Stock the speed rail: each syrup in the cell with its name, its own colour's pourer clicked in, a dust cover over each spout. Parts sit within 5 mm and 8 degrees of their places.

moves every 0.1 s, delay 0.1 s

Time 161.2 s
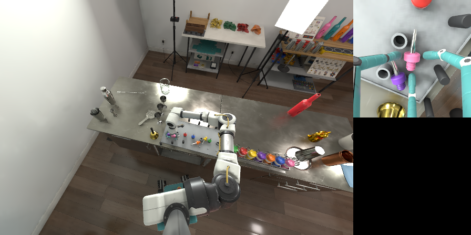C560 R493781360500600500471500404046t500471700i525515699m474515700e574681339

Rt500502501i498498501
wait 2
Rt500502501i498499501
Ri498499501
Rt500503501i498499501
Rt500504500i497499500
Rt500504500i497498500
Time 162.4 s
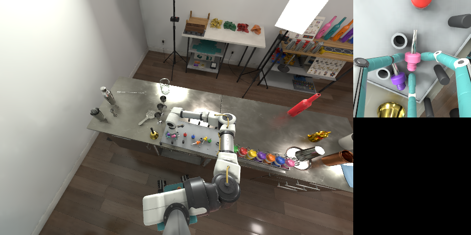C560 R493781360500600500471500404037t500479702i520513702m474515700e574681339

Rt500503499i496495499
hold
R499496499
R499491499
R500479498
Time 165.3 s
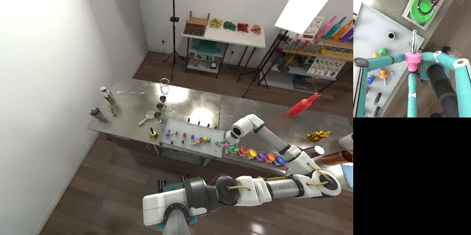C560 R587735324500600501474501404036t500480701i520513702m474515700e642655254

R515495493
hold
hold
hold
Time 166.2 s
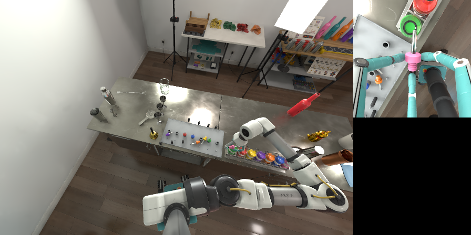C560 R595733321500600500474500403036t500480701i520513702m474515700e642655246

R503522506497500512500
R508522504496500516500
R513522503495500520500
R517519503495500520500
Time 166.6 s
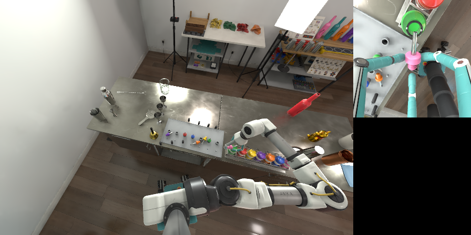C560 R595740323488599496475493404036t500480701i520512702m474515700e642655246

R518515503496501518500e500505498
R514510503498501513500e499506500
R508505501
R501500500
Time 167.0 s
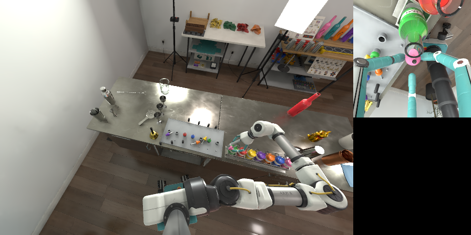C560 R600745323467594490477482404036t500480701i520512702m474515700e641656245

R495496498501500498500
R490490497502500494500
R487482496503500490500
R487471496504500485500
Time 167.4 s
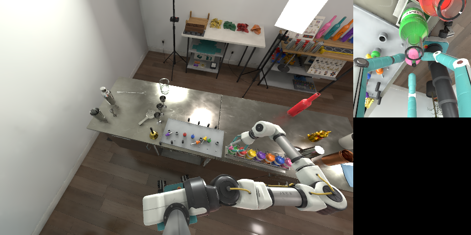C560 R599745323467594491477483404036t500480701i520512702m474515700e641656244

R488461496504500481500
R491457497505500479500
R494459498505500480500e501501506
R503467497504500484500e499501502
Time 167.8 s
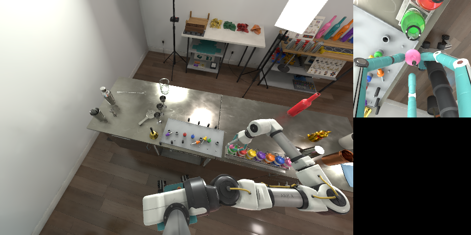C560 R597735323486599496474493404036t500480701i520512702m474515700e641655244

R515478495502500490500
R531488491
R548495488
R560498485e495502460
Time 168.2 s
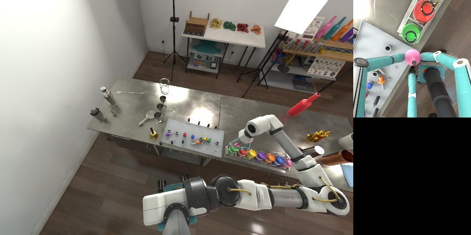C560 R602727322500600500474500404036t500480701i520512702m474515700e642655242

R566499484
R568500483
R569500483e494501471
R569500483e494501478
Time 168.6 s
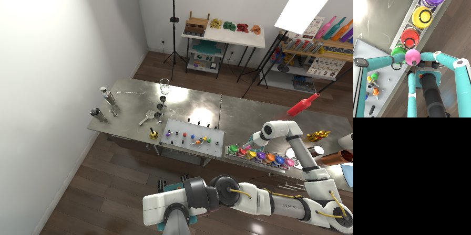C560 R623727317500600500474500404036t500480701i520512702m474515700e639656230

R568499484e495501483
R568500484e497501489
R568499484e498499494
R569499484e500499500
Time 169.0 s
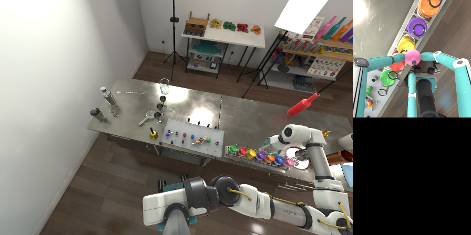C560 R647727312499600500474499403036t500480701i520512702m474515700e637655223

R569499484e502500506
R568499485e503502510
R568500485
R568500484
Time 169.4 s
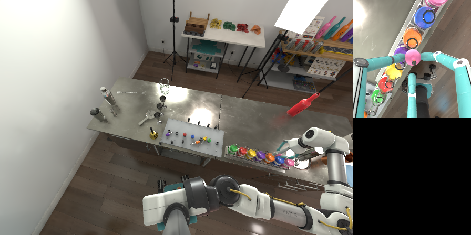C560 R671727307499600500474499403036t500480701i520512702m474515700e637655224

R567500484
R560499486e506502527
R550499488
R534499492
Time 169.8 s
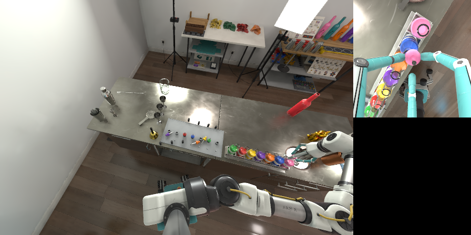C560 R694728302499600500474499403036t500480701i520512702m474515700e639655230

R518499496
hold
hold
hold
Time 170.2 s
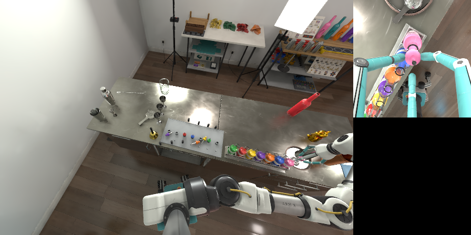C560 R703728299500600500474500403036t500480701i520512702m474515700e639655234

hold
R498498500
R498499500501500497500
R497501500501500494500
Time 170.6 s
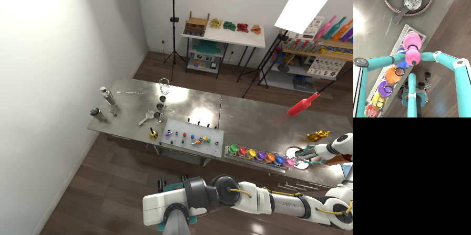C560 R703728299500600500474500403036t500480701i520512702m474515700e639655234

R496504499501500490500
R494506499501500487500
R494506500502500487500
R495505500502500490500
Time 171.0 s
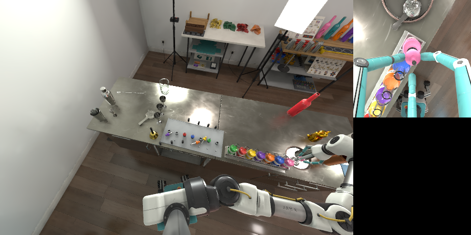C560 R703729299512599501474504403036t500480701i520512702m474515700e638654228

R496504500501500493500
R497504500
R498504500
R499504500
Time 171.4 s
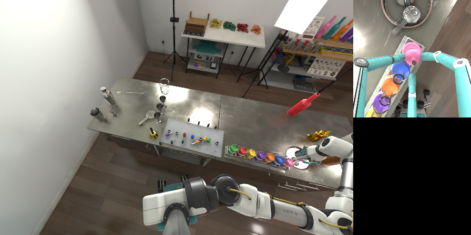C560 R703731300520598502475507404036t500480701i520512702m474515700e637654223

R499505500
R498506500
R498508500e502508506
R498510501
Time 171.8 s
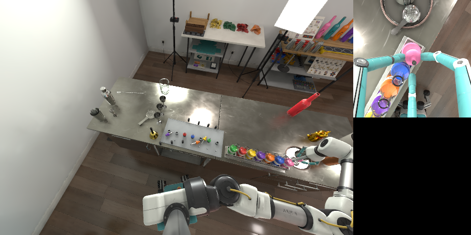C560 R703733299520598502475507404036t500480701i520512702m474515700e637654223

R498509500
R498506500
hold
hold
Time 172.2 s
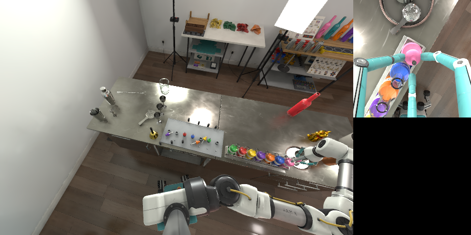C560 R703736299520598502475507404036t500480701i520512702m474515700e637656224

hold
hold
hold
R498498501
R498498502
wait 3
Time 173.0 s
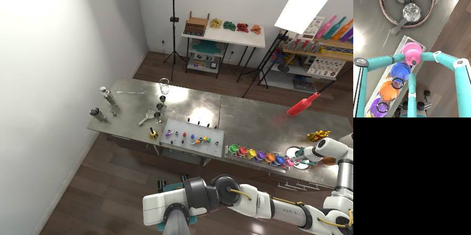C560 R703736300520598502475507404036t500480701i520512702m474515700e637656224

Rt500502499i497497499
Rt500501500i499499500
R500499501500500503500t500499500i501500500
R502499501500500506500t500498500i501500500m499501500
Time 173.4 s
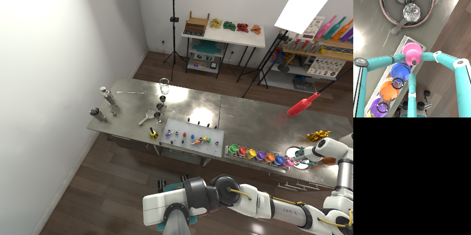C560 R703736300520598502475507404036t500480701i520513702m474515700e637656224

R506499501499500510500t500498500i502500500m498501500
R508500501499500513500t500497500i502501500m497502500
R508500501499500513500t500494500i505503499m495503500
R505500501499500511500t500491499i506503498m493504500
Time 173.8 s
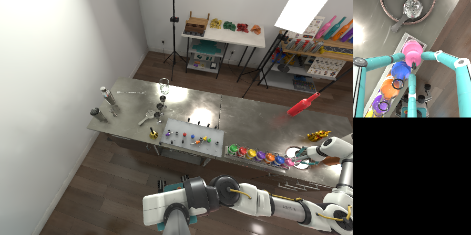C560 R704736300510599501474504404041t500477701i522513703m473516700e639656230

R502499500t500494499i504501498m496502500
Rt500498499i501500498m499500500
Ri499499499m503498500
Rm504498499
